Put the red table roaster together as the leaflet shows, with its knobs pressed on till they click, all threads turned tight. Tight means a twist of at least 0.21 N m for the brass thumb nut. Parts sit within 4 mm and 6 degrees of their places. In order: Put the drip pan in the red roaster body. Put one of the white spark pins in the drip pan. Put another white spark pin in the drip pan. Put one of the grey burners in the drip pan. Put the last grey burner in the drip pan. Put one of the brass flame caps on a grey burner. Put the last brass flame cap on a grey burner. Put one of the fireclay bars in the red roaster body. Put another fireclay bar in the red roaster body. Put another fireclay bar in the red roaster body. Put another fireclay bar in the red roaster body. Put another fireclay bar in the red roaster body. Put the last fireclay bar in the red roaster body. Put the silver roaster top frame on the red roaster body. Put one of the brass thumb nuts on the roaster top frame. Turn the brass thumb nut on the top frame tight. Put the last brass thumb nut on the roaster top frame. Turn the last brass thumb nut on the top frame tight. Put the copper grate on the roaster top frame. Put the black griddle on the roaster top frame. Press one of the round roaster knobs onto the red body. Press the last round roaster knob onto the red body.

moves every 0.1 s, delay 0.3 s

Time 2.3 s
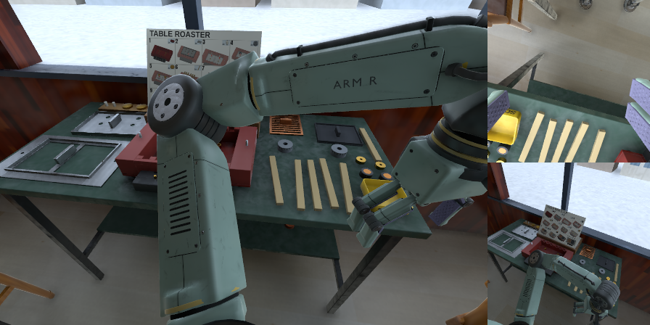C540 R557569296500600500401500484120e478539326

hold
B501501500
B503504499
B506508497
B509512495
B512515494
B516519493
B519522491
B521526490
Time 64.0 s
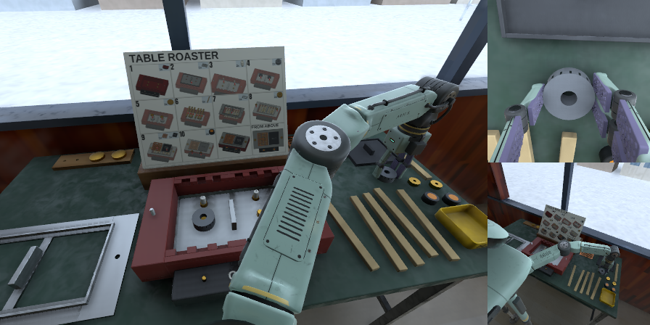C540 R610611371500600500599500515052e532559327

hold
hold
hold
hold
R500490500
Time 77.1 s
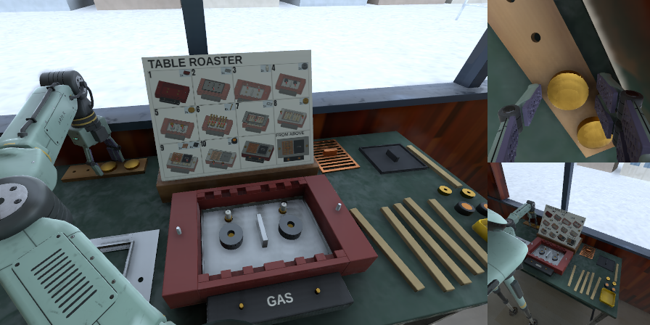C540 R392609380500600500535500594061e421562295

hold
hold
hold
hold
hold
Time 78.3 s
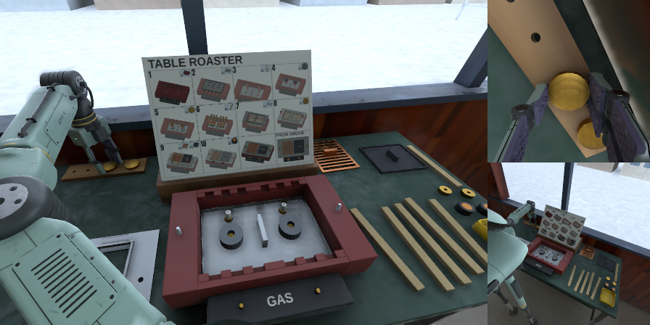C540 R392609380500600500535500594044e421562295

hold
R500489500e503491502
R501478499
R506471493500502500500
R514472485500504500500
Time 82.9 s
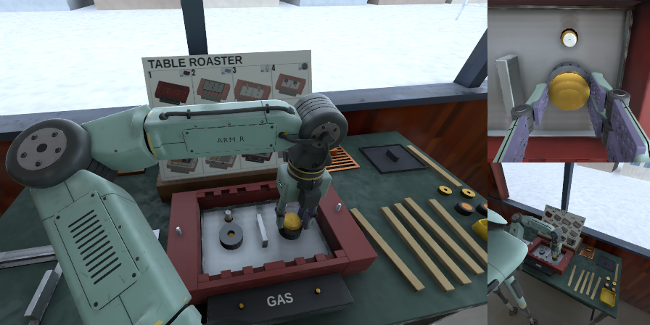C540 R526601321500600500599500516044e437548309

hold
R500500500
hold
hold
hold
R500500500500500500514
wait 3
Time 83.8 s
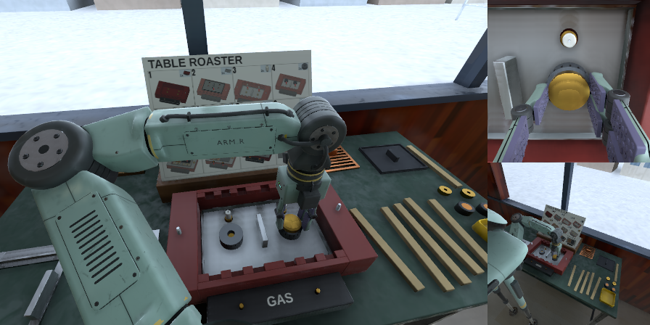C540 R526602322500600500599500516044e437548309

hold
hold
R500490500
R500480500
R495472500
R488469501500499500504e493490488
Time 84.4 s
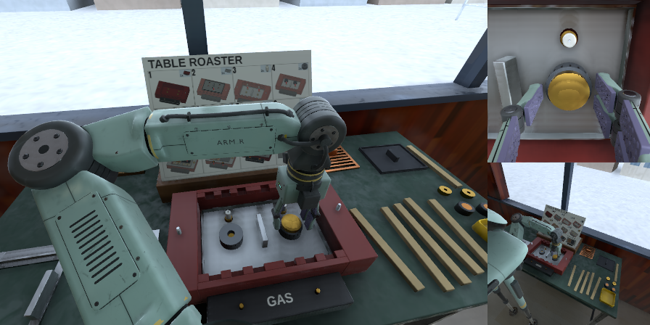C540 R526602322500600500599500516058e437548309

R469475504500498500500e478498476
R450484507499497500500e466511467
R439493508499497500500e461514457
R437498508500497500500e464506447
R435500507500497501500e468502443
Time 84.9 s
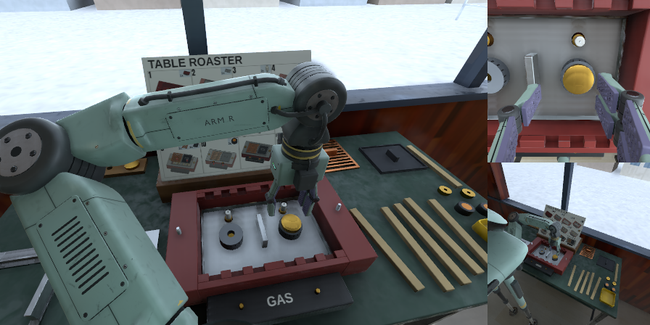C540 R520589322500600500598500517062e433545304

R436500507500497501500e476501446
R436501508500496501500e482500449
R437501508500496501500e488497452
R435500509500497501500e490500458
R437500509500497501500e495495463
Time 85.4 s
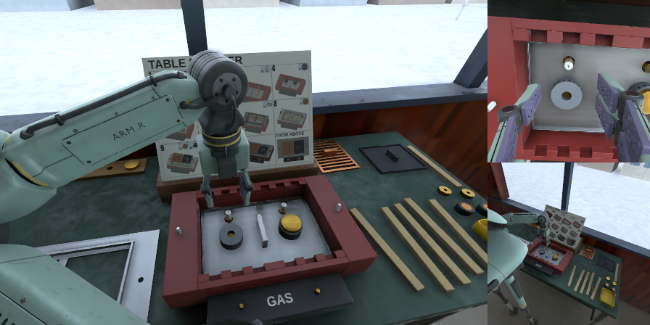C540 R487587327501600500597499523062e415550277

R437502514500497501500e498495473
R440503519500497501500e498502488
R442505527500496501500e498507503
R446506533501496501500e499508513
R451508540501496501500e502505525
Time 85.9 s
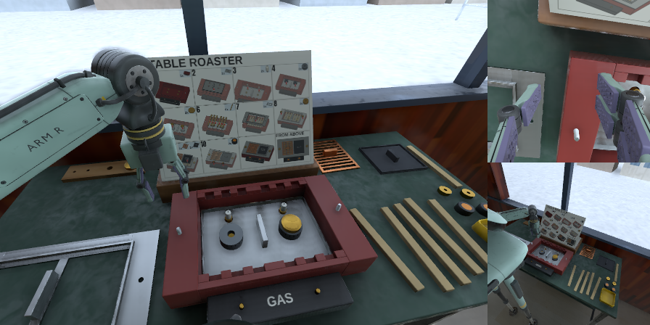C540 R453587332501600499596499529062e410549256

R457509545500496502500e505503534
R462510551500497502500e508504542
R467511555501497501500e511507546
R471512557501497501500e516507551
R475512556501497502500e521505552
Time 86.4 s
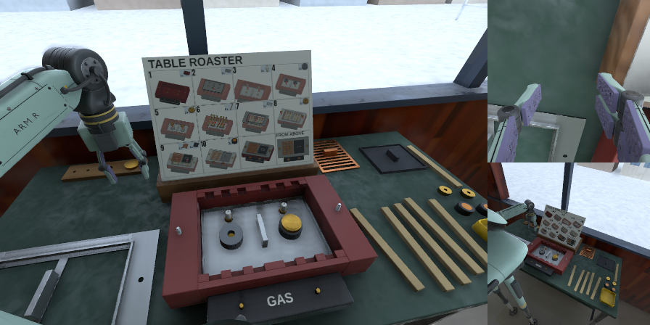C540 R426590350501600499593499536062e411552265

R480510547501497502500e522503545
R487507533
R493504518
hold
hold
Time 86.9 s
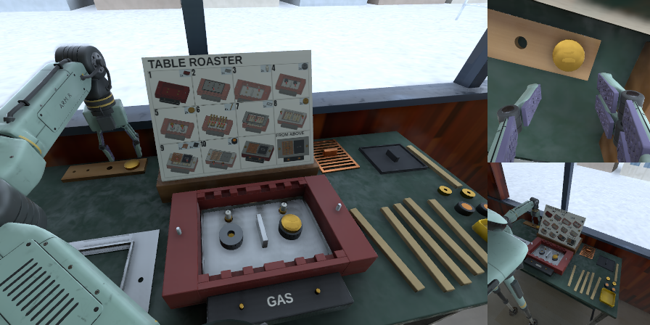C540 R411595377502600498591499541062e420555291

hold
hold
hold
R500500501
hold
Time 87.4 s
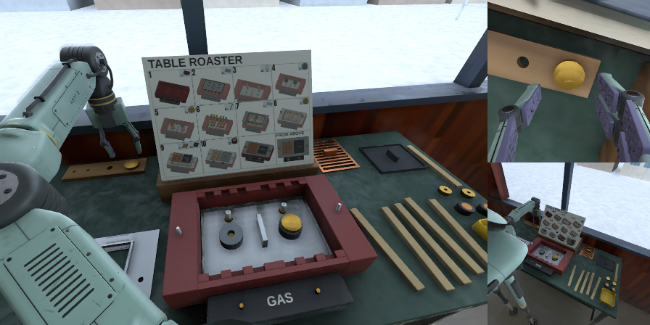C540 R409596382500600499591500541062e422555295

R500500501
hold
hold
R500514501
R500527501
R500531501
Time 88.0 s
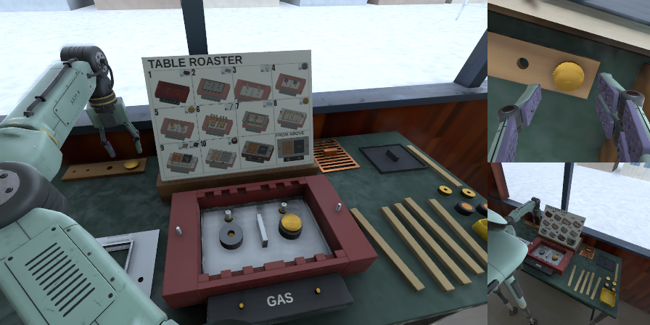C540 R409596382500600500591500541062e423555296

R500526500
R500515499
hold
hold
R500500501500500500470
